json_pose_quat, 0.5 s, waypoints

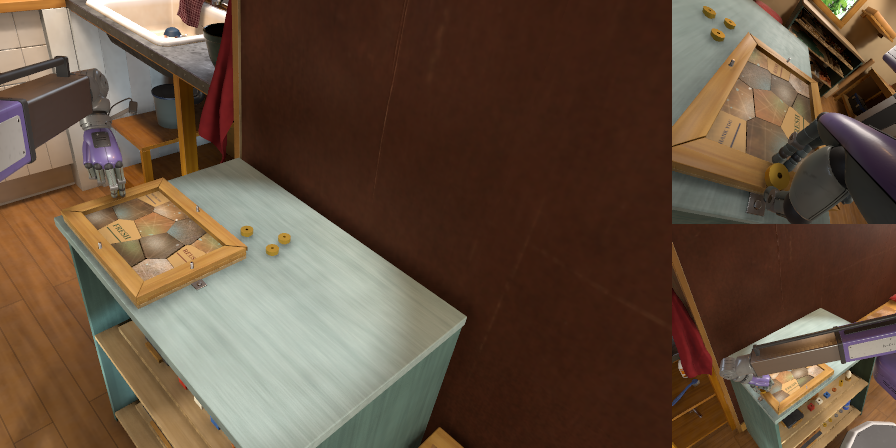R 374 565 51, 0 0 -100, -6 -100 0, 25, tips 15 26 122, 24 65 123, 7 66 122, -8 28 65, -18 31 57. Base. Camera 252 -518 719, 46 67 -58, 86 -50 10
{"arm": {"position": [0.374, 0.565, 0.051], "rotation": [0.001, -1.000, 0.028, 0.001], "gripper": 0.025, "thumb": [0.015, 0.026, 0.122], "index": [0.024, 0.065, 0.123], "middle": [0.007, 0.066, 0.122], "ring": [-0.008, 0.028, 0.065], "little": [-0.018, 0.031, 0.057]}, "base": [0.000, 0.000, 0.000]}

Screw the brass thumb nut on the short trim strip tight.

{"arm": {"position": [0.374, 0.565, 0.050], "rotation": [0.000, -0.831, -0.556, -0.001], "gripper": 0.033, "thumb": [0.015, 0.022, 0.122], "index": [0.024, 0.070, 0.123], "middle": [0.007, 0.070, 0.122], "ring": [-0.009, 0.029, 0.071], "little": [-0.018, 0.031, 0.061]}}
